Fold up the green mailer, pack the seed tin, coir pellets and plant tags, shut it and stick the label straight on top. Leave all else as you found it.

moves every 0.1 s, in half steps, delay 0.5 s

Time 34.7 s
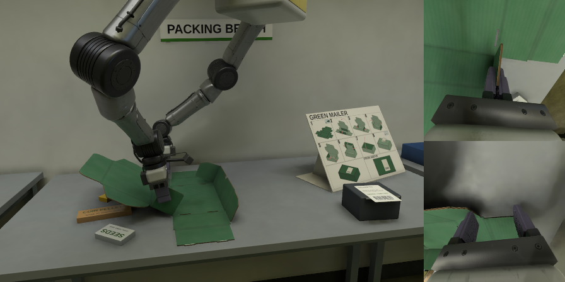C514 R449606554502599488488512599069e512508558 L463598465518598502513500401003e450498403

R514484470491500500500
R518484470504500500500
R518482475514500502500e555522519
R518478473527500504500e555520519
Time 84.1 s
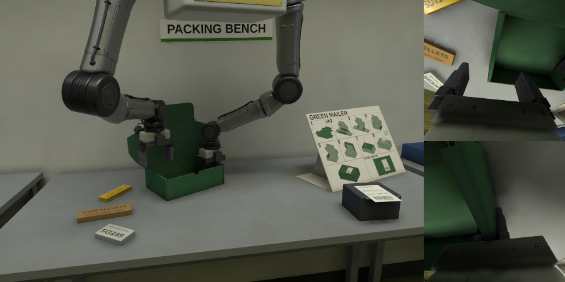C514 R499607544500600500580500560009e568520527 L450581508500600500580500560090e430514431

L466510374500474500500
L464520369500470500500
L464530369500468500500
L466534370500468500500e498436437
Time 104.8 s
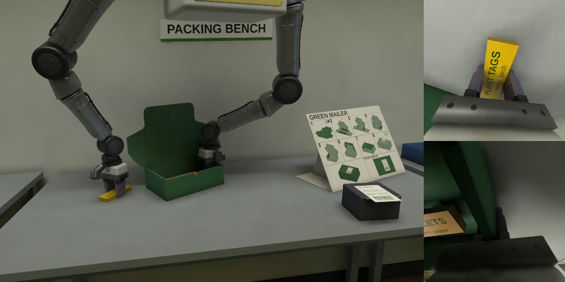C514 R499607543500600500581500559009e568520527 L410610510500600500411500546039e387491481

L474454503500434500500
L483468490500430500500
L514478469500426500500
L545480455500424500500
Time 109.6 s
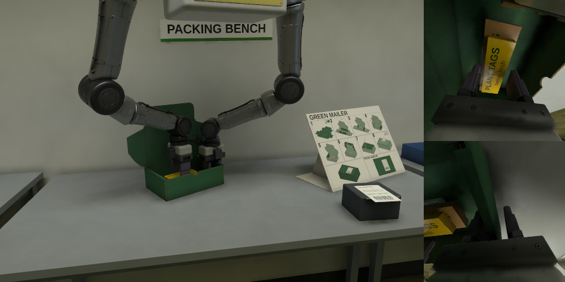C514 R499602543500600500581500559036e569520527 L469596525500600500559500419052e422517468

R513402510501416507500e543462584 L413420427505500494500
R522402519503412508500 L400432430505500494500
R526408530503412508500 L395442445505500494500
R518422546501416507500 L399460484505500494500
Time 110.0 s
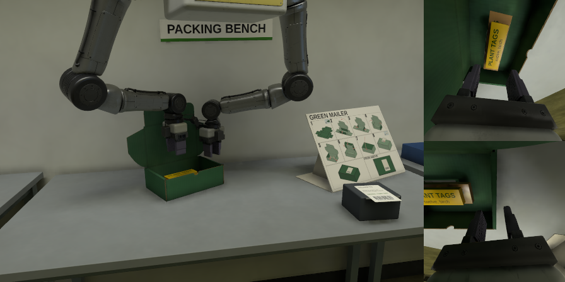C514 R499584544497600501565501576036e578518531 L465574522502600502559500419052e412512463

R502440558501422507500 L408476528505500494500
R480464568501428507500 L423490561
R465484565502436505500 L441500565503500499500
R457498564502454505500 L467504542
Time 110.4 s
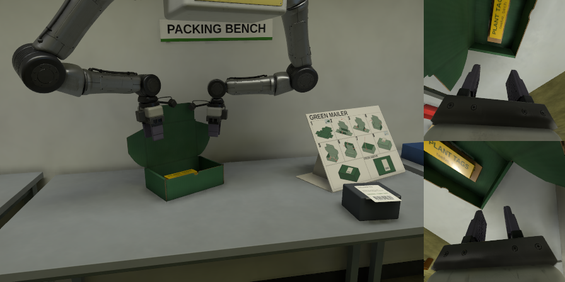C514 R502564546492600499510501599036e586511546 L446558508507600506559501419052e393498447

R456502561501470503500
R472502538 L500500500
R489500515
R502502501500500500500
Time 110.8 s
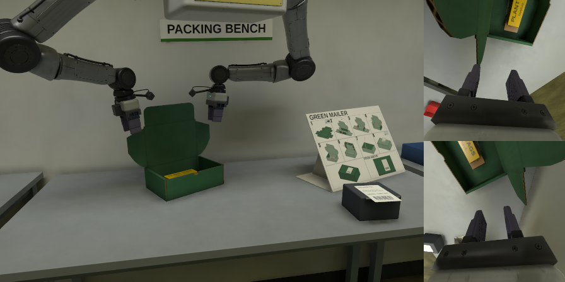C514 R501553558488599495457500590036e589501563 L429554514510599509559501419052e381485444

hold
hold
R497520501498500499490 L501520503498500499474
R495542502 L503540508497500497500
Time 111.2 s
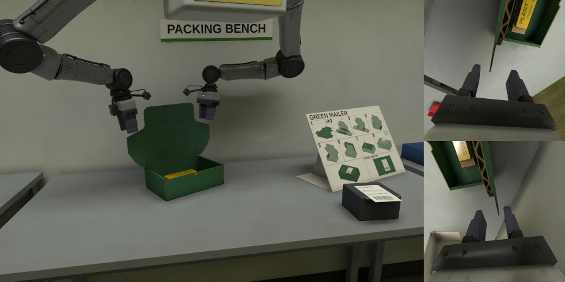C514 R494553568488599493441498581036e581497571 L426554518510599510559502419052e380485447

R495554502496500498500 L505552513495500496500
R495548502496500498500 L503546512
R497530503 L503528508498500499500
L502510501
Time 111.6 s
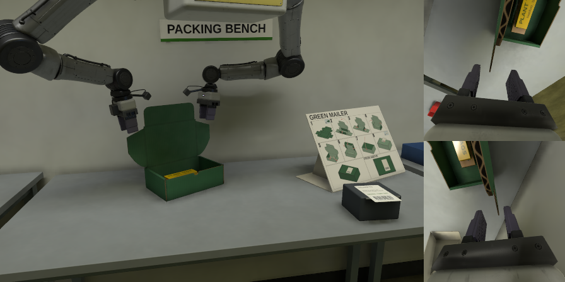C514 R494555568488599493441499581036e581498571 L426555518510599509559502419052e381486447

hold
hold
hold
L500500500
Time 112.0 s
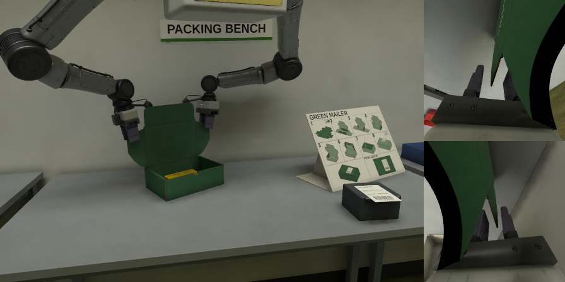C514 R493564569489599491441501581026e578500569 L427564520512599507559499419036e384490450

hold
hold
R500500500500500500474 L500500500500500500474
hold
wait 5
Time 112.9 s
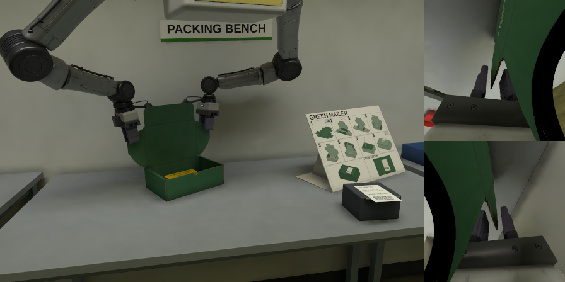C514 R493564569489599491441501581026e578500569 L427564520512599507559498419026e384490450

hold
R502500496500510500500 L503500497500492500500
R506500492501524498500 L506500492500478500500
R508500482501544498500 L513500486500458500500
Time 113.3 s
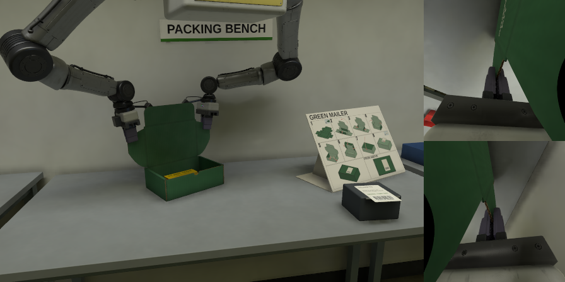C514 R493564569489599491441501581002e578500569 L427564520512599507559499419002e384490450

R512502475501562498500 L521500483500438500500
R511502467501574498500 L529500480499424502500
R507500461501582498500 L534500483500416500500
R501502461501588498500 L536500488500414500500
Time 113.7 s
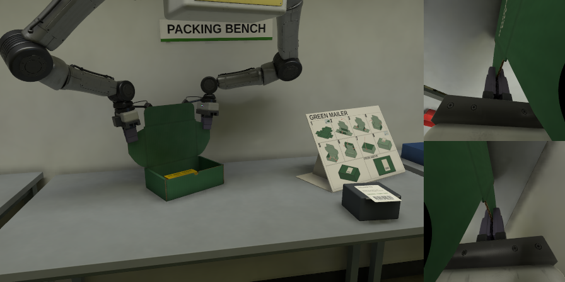C514 R493564569489599491445501583002e578500568 L427564520512599508562499422002e384490450

R494502460501588498500 L537500495499412502500
R489502462500586500500 L539500501502412501500
R486502463502584501500 L540502503504416502500
R484506464505580504500 L538504504507422503500
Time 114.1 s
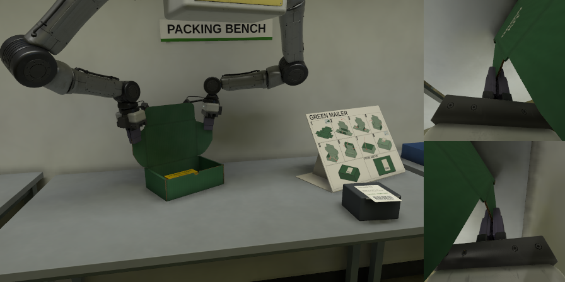C514 R495564563486599498486501599002e582505561 L432564516506599512590499457002e389494444

R485508465507570508500 L536506503511430505500
R491510467511556514500 L533510500516444508500
R500516467518540519500 L530514492524460511500e560512466
R508522468525524523500e534502445 L526522481529476518500e547500456
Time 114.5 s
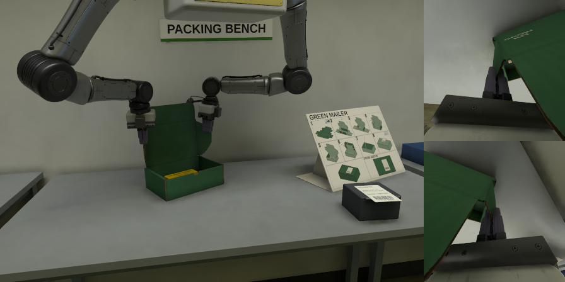C514 R494564556487599507547500588002e582512546 L439564515497599513598500519002e402503437

R515528467530512525500 L524526476534488522500
R521534470534504527500 L523532473535496525500
R522538471537500526500 L520536472536502528500
R521540474537496524500 L518538471535504529500
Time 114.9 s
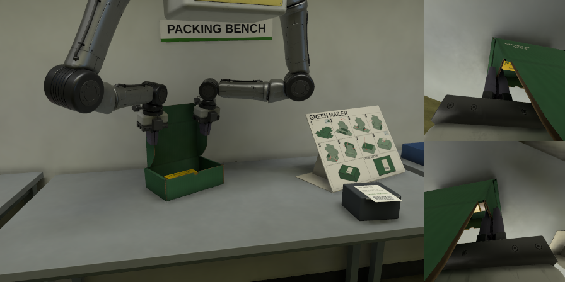C514 R492566549486597520582500557002e579518530 L446566515486597519579500561002e420511433

R520540476537496524500 L516538474535504529500e539496474
R516538481532496521500 L514536480530502525500
R511532485526498516500e504498473 L509530486525502518500
R504522491516500512500e498500486 L505520494516500512500
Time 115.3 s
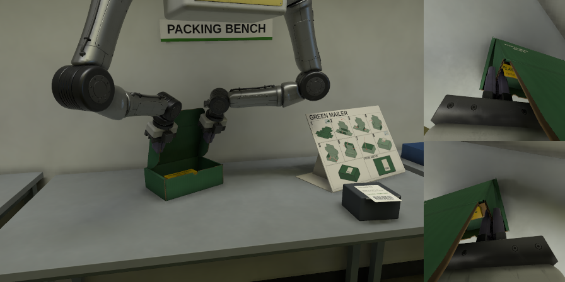C514 R495571543471585543586504551002e588517518 L451571511468586540575496566002e429510423

R502510496506500505500e497500492
hold
hold
hold
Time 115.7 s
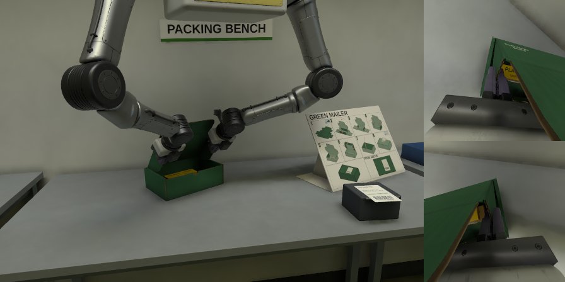C514 R499579539457566561584505554002e593516508 L454579506455567559577496564002e437509417

R499502497500500500540
R499502497500500500540
R499500497500500500540
R499500497500500500540
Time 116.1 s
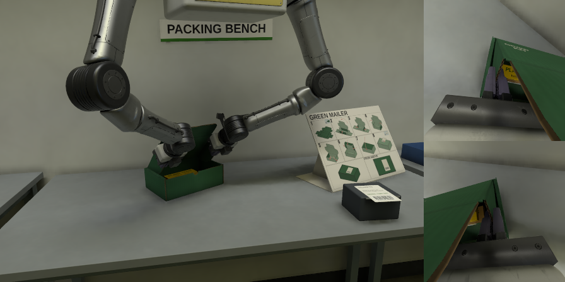C514 R499581538454561564584505555002e593516506 L455581505453562563577495563002e440509417

R500500500500500500540
R499500502500500500540
R499500502500500500540
R499500502500500500540
R502500501500500500538
hold
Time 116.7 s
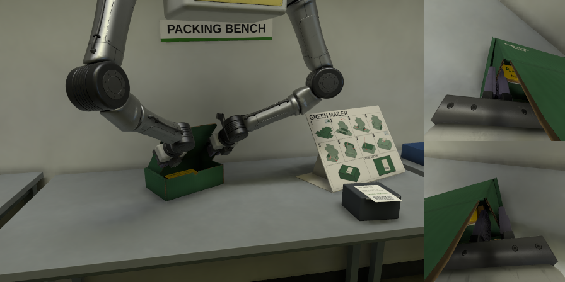C514 R499581538454561565584505555023e593516506 L455581505453562563577495563002e440510417

hold
hold
hold
hold
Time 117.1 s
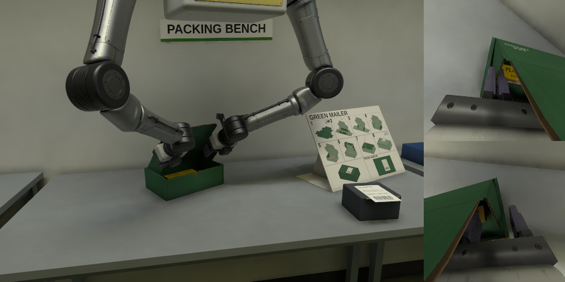C514 R499581538454561564584505555059e593516506 L455581505453562563577495563002e440510417

hold
hold
R503492493
R513482482
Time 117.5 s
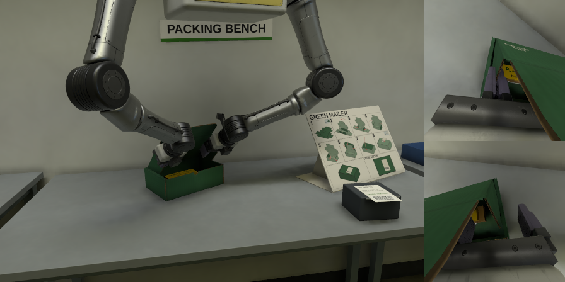C514 R499581538454561564584505555084e593516506 L455581505453562563577495563002e440510417

R521474470
R525468465
R538470476500494496500
R555476499498486490500e562472529
R571480522498472481500e576462564 L502500501502500501500
R575480528497458474500e579452592
R573474527495448467500e576440612
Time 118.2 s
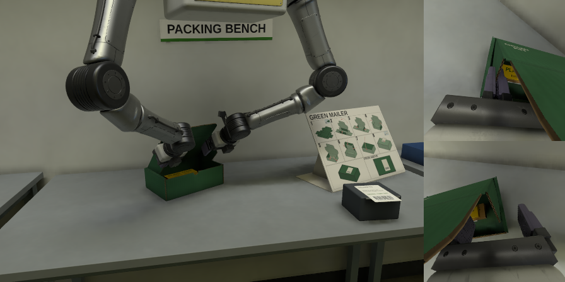C514 R501578535454561564584505555084e596514504 L455581505453562563577495563002e440509417

R572460526496442461500e567428626
R553438523495436458500
R525414514494432455500
R484410492493428453500
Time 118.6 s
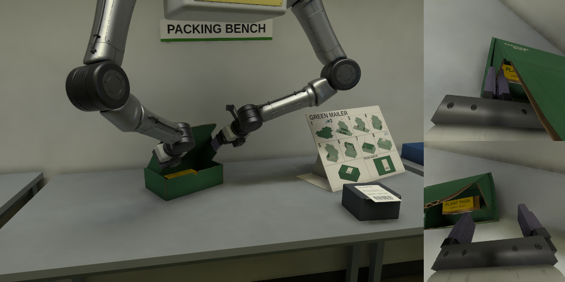C514 R512572533452565559578500563084e608508508 L455581505452562562577495563002e440510417

R446426464492426450500
R419454443492424450500
R408478433492424450500
R410494432493428453500e320574538
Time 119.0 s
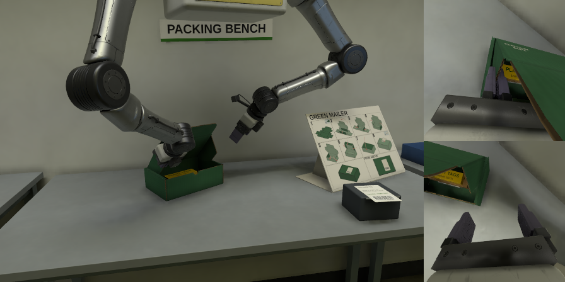C514 R526564538452580537544486588084e622495533 L455581505453562563577495563002e440509417

R414502434494434455500
R417506437495450467500
R417510435
R426520437500494496500 L500500500
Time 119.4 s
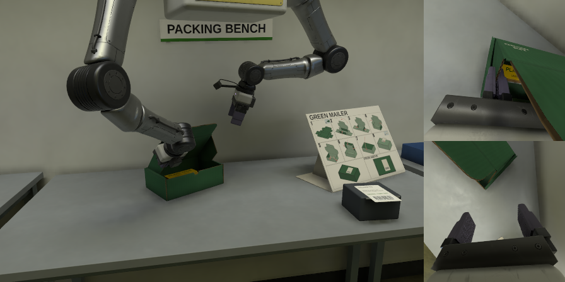C514 R519549533471595512489484598084e610497551 L455581505452562562577496563002e440509417

R435530441
R454526457
R479514479
R495504496
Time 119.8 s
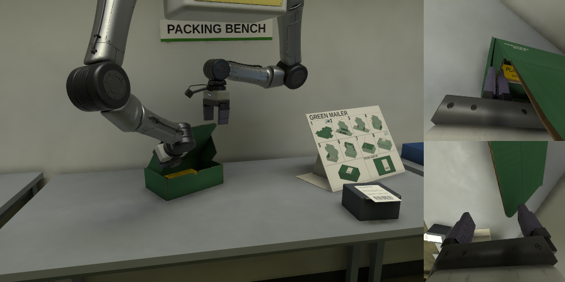C514 R501549519498600500444499583084e575509556 L455581505452562562577496563002e440510417

hold
hold
L500500500500500500514
hold
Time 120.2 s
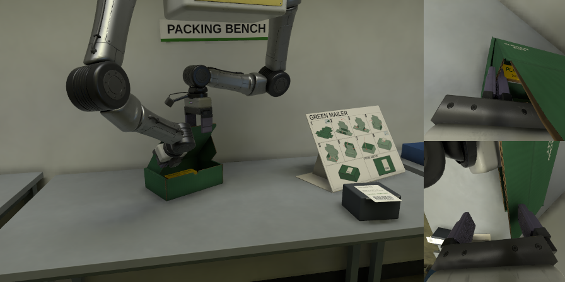C514 R487554507500600500441500581084e558515546 L454581505452562562577496563002e440510417

hold
hold
hold
hold
L505494494
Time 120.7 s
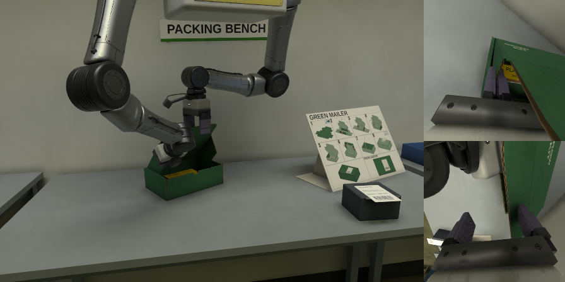C514 R487554507500600500441500581084e558515546 L455581505452562562577496563002e440510417

L513482482
L522472471
L525466465
L506468463497504501500
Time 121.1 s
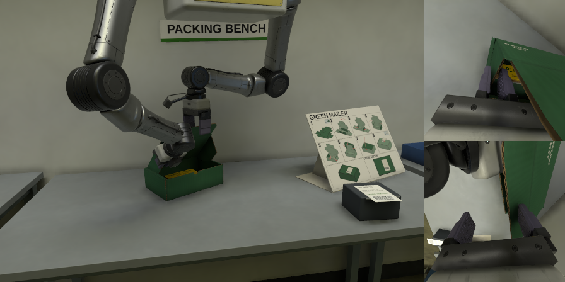C514 R487554507500600500441500581084e558515546 L455581505452562562577496563016e440510417

L468472459493512501500
L434478467485526504500
L418482482473542505500e375454495
R500500500 L429490520466552506500e368468534
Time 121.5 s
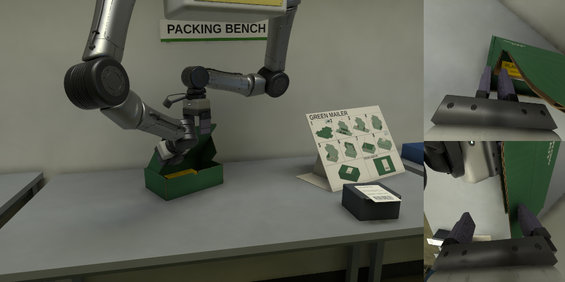C514 R487554507500600500441500581084e558515546 L458577501452562562577496563016e441508414

L450502565462558507500e383494576
R504504500 L476514604458564505500e405516615
R510512498500496500500 L491520619455566506500e419526641
R513522491 L498524623453570507500
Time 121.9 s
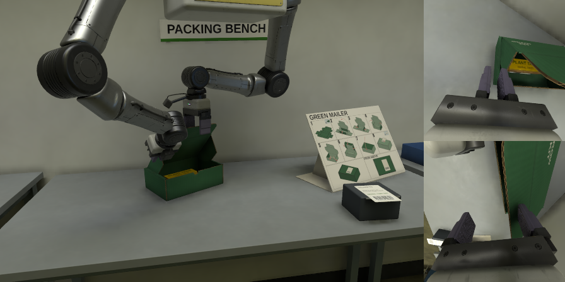C514 R487554507500600500441500581084e558515546 L450571494459566563585502553016e432501407

R517530482 L505526623452572509500
R520538476498500499500 L514528623452572509500
R524550472 L526534620450572508500
R526558468 L540540609451570506500
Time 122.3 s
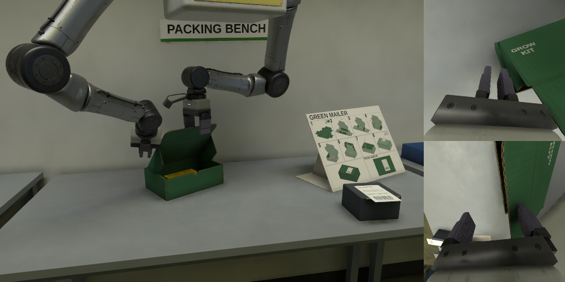C514 R487555507500600501441499581084e558515546 L441572508482582555598515510016e407499420

R525566470 L555550587455566506500
R522568471 L559562558465554504500
R520568476 L547578531481530502500
R515566478 L527588513
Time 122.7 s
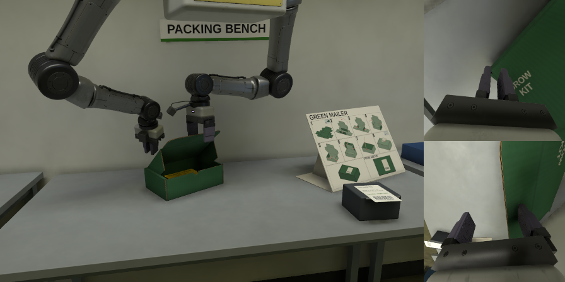C514 R491561503500600500440500580084e561516544 L442578533497596529588516456016e397503455

R511562481 L512592499
R509554485e495504487 L504576495500498500500
R510550487 L503542495
R510546489
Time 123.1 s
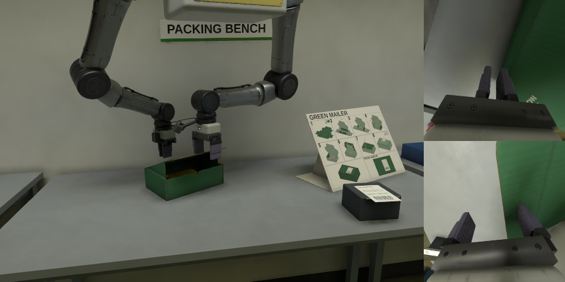C514 R496575497500600500440500580084e565518539 L453590550500600501561501421016e408506488

R506538492
R502530496 L498500499
R499524502
R497522503 L498500499
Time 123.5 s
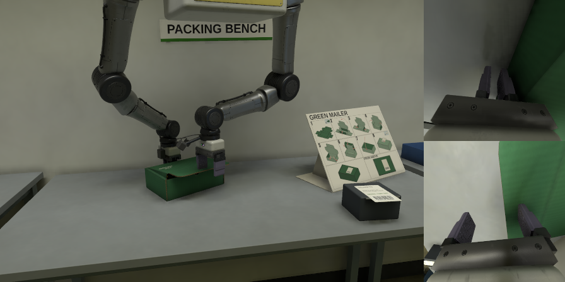C514 R498587494500600500440500580084e565519535 L456607550500600500561500420016e422510494

R496518505
R497510503
R498492504
R500474500
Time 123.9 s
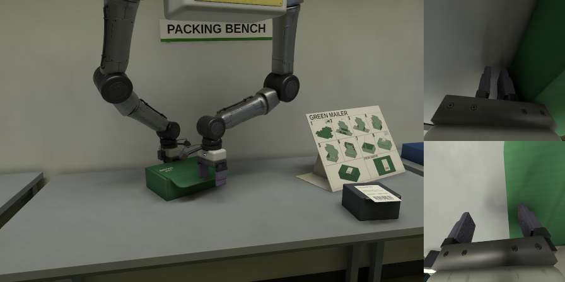C514 R499594493499600500440499580084e564519533 L456607550500600500561500421016e423511494

R503456497
R507452490
R517464477
R525484465
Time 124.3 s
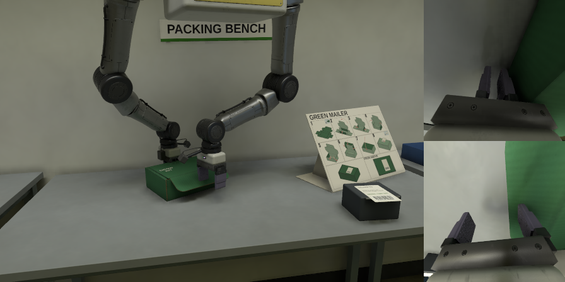C514 R498597493499600501440499580084e563520532 L455607550500600500561500421016e423511494

R528502462
R523510469
R515510483
hold
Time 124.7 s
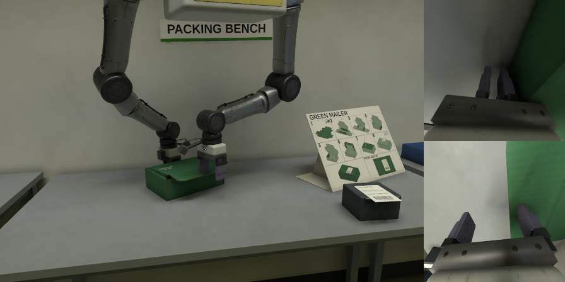C514 R500588491500600500440500580084e567519533 L455607550500600500561500421016e423511494

hold
hold
R492516503500502500500 L505500498500502500484
R487532505e481502498 L508500497500504500500
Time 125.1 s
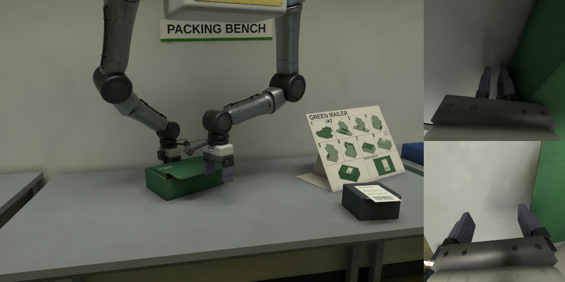C514 R505589485500600500440500580084e569520530 L455607550500600500561500421016e423511494

R485526509500502500500e479500502 L510500492
R488510512 L510500487
R491500515 L509498486
R487498518 L508496488
R483496523 L503492493
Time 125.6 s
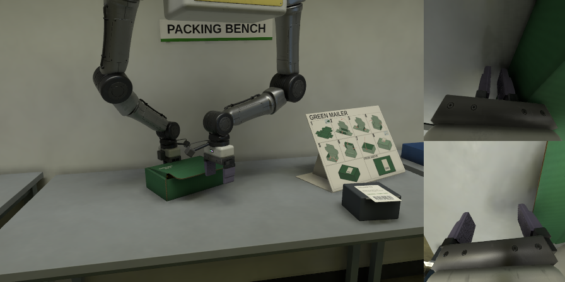C514 R504590485500600500440500580084e569520529 L456607550500600500561500420016e423511494

R479496526 L503490497
R477496531 L507488494
R473496538 L510488493
R468494545 L510488492
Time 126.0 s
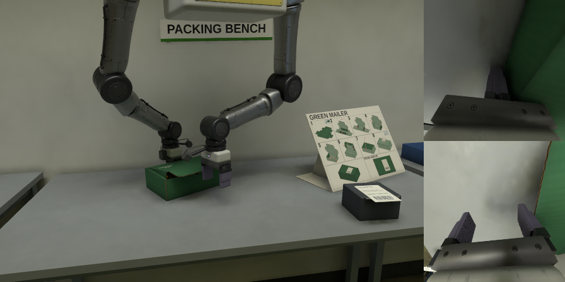C514 R502593487500600500441500581083e566520530 L458606548500600500560500420000e423511493

R468494545 L508488493
R470494541 L504490495
R471496539 L503492495
R472496538 L503496497
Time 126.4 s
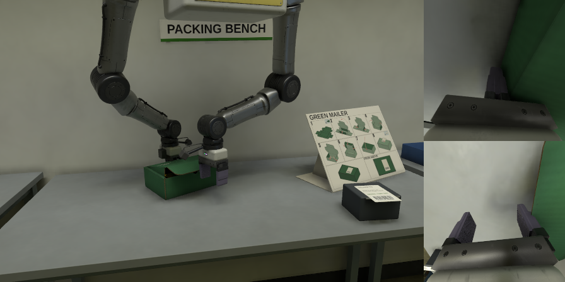C514 R500593490500600499441501580081e565520531 L457604548500600500559500420000e421511493

R477498531
R486498520 L503508499
L503516497
L503522497
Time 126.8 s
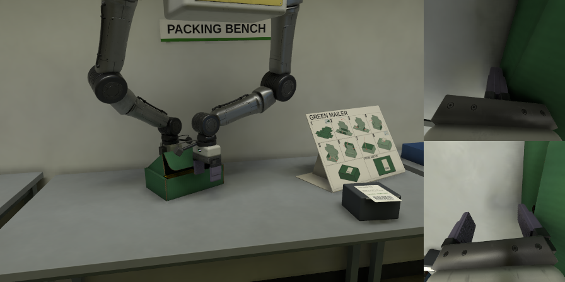C514 R494592498500600500441500581083e562519535 L458602548500600500559500419000e419510492

L502528496
R501498498 L501526498
R502498496 L501524498
R504498495 L501522498
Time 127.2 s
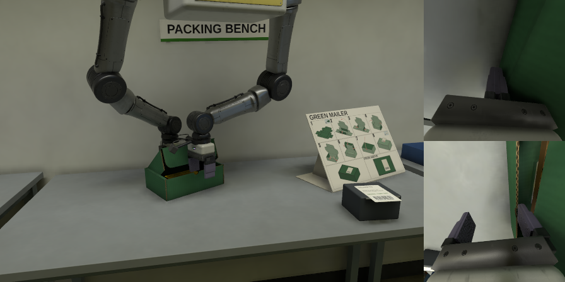C514 R490591503500600500441500581083e559518538 L458601548500600499559499420000e419510491

R504498495
R503498497 L499516497
hold
hold
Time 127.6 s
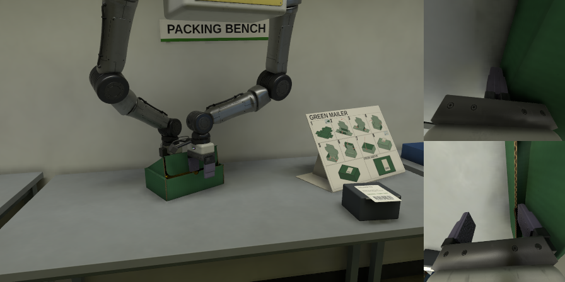C514 R490591504500600500441500581083e559518538 L458604548501600498559498419000e421511492

hold
R507462494
R513428491e520494518
R499412511e508490530
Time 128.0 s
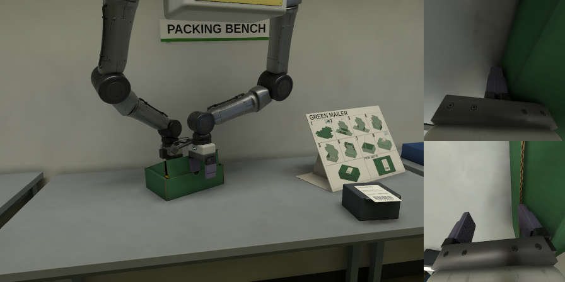C514 R491592502500600500441501581083e559518537 L458605548501600498559498419000e422511493

R477426536502500501500e490488535
R473486538e482494520
R485550522
R495568506
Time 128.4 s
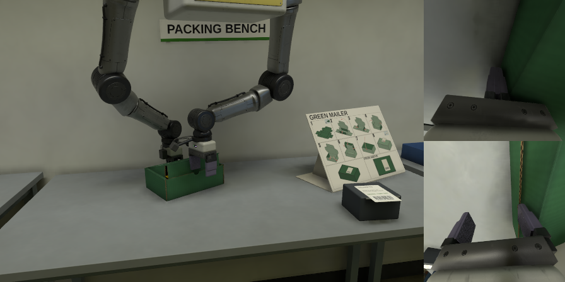C514 R491587501500600500441500581084e560518538 L458606548501600499559498419000e422511493

R498548499500502500500
R501532498
R503528499
R502524501
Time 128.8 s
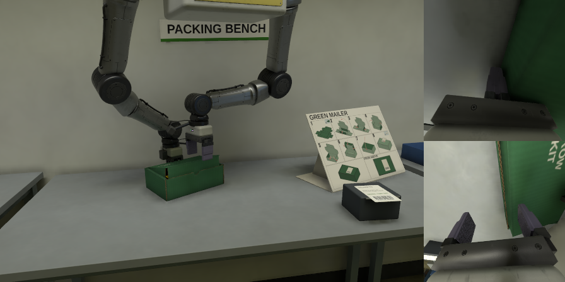C514 R488578507499600501441499581084e560516543 L458606548501600499559499420000e422511492

R500520500
R500516500
R500512500
R500508500
